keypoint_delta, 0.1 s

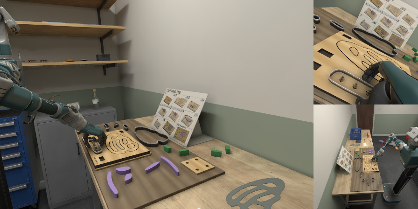R -332 366 918, -10 97 20, 88 -1 47, 46, tips 15 16 124, 24 77 125, 7 77 125, -10 40 65, -22 39 59. Base. Camera 416, -1 19 98, 100 5 0

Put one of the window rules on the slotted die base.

R499486502501500500502500499t500500500i500500500m500501500r500500500l500500501 B500500500
